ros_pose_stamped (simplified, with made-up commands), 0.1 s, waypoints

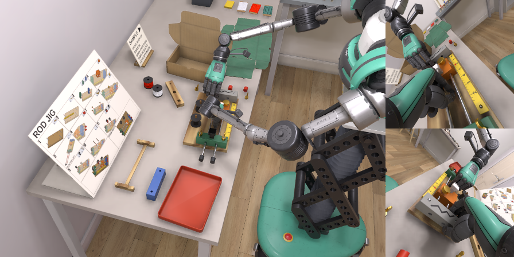R 527 -122 47, 9 11 -99, -5 99 10, 25, tips 15 27 124, 20 67 125, 4 68 125, -12 67 122, -28 67 110. L 487 39 34, 1 0 -100, -4 100 0, 0, tips 14 -39 124, 18 -50 125, 7 -44 69, -10 -41 62, -21 -40 56. Base. Camera 315 1057 1157, 17 -64 -75, -96 -27 1
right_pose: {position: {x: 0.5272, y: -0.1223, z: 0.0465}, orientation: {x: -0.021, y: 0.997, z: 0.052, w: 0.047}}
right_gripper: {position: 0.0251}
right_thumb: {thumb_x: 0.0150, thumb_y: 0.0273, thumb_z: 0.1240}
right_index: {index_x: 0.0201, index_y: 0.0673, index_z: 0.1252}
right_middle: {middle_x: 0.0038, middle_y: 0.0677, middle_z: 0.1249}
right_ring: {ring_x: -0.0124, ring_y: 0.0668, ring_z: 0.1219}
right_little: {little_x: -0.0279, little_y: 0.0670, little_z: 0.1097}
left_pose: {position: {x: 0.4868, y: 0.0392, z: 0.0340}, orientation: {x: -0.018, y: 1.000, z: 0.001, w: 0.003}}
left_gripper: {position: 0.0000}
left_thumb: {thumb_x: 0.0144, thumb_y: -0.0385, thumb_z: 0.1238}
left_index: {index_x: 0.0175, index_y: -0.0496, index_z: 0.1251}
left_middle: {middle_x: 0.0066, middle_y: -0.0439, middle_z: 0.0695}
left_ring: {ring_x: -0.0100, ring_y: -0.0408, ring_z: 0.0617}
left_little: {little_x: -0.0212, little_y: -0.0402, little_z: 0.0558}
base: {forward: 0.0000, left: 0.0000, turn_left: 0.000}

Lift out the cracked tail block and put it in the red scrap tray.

right_pose: {position: {x: 0.5282, y: -0.1208, z: 0.0483}, orientation: {x: -0.023, y: 0.997, z: 0.050, w: 0.046}}
right_gripper: {position: 0.0105}
right_thumb: {thumb_x: 0.0195, thumb_y: 0.0640, thumb_z: 0.1071}
right_index: {index_x: 0.0202, index_y: 0.0459, index_z: 0.1177}
right_middle: {middle_x: 0.0047, middle_y: 0.0568, middle_z: 0.1210}
right_ring: {ring_x: -0.0117, ring_y: 0.0606, ring_z: 0.1200}
right_little: {little_x: -0.0278, little_y: 0.0640, little_z: 0.1097}
left_pose: {position: {x: 0.4851, y: 0.0406, z: 0.0240}, orientation: {x: -0.017, y: 1.000, z: -0.001, w: 0.000}}
left_thumb: {thumb_x: 0.0146, thumb_y: -0.0418, thumb_z: 0.1231}
left_index: {index_x: 0.0173, index_y: -0.0482, index_z: 0.1239}
left_middle: {middle_x: 0.0066, middle_y: -0.0439, middle_z: 0.0689}
left_ring: {ring_x: -0.0099, ring_y: -0.0408, ring_z: 0.0617}
left_little: {little_x: -0.0211, little_y: -0.0392, little_z: 0.0566}
base: {forward: 0.0003, left: -0.0002, turn_left: 0.000}
